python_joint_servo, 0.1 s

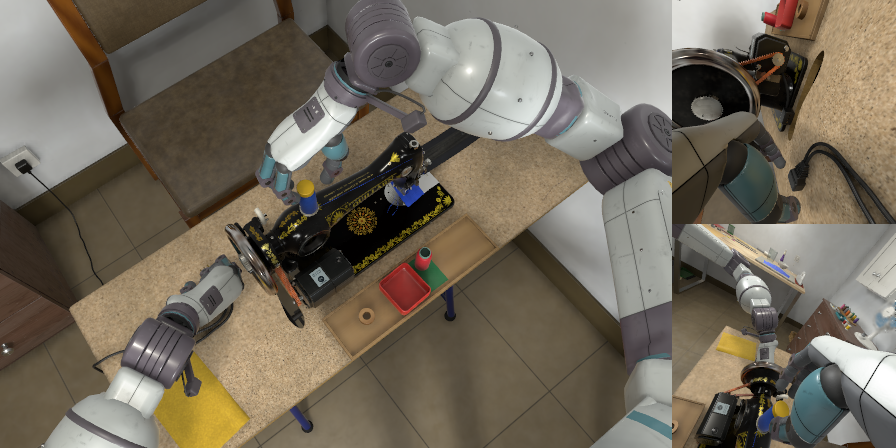R joints 107 46 -49 106 101 -84 -19, 687 -121 1057, -1 4 -100, 22 97 4, 38, tips 21 29 153, 34 87 154, 9 87 154. L joints 96 52 -75 115 53 -39 -34, 762 86 801, 68 2 -73, -2 100 0, 28, tips 22 -25 153, 22 -91 154, 8 -54 93. Torso joints 330. Base. Camera 324 61 1800, 35 -21 -91, -59 -81 -3
right.servo_j([1.868, 0.811, -0.863, 1.853, 1.761, -1.459, -0.337])
right.gripper.move(0.038)
right.move_thumb(0.021, 0.029, 0.153)
right.move_index(0.034, 0.087, 0.154)
right.move_middle(0.009, 0.087, 0.154)
left.servo_j([1.668, 0.905, -1.309, 2.005, 0.924, -0.674, -0.598])
left.gripper.move(0.028)
left.move_thumb(0.022, -0.025, 0.153)
left.move_index(0.022, -0.091, 0.154)
left.move_middle(0.008, -0.054, 0.093)
torso.move(0.330)
base.move(0.000, 0.000, 0.000)

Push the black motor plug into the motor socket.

right.servo_j([1.832, 0.910, -0.815, 1.906, 1.827, -1.402, -0.283])
right.move_thumb(0.021, 0.028, 0.153)
right.move_index(0.034, 0.088, 0.154)
left.servo_j([1.660, 0.887, -1.322, 1.975, 0.931, -0.652, -0.626])
left.gripper.move(0.027)
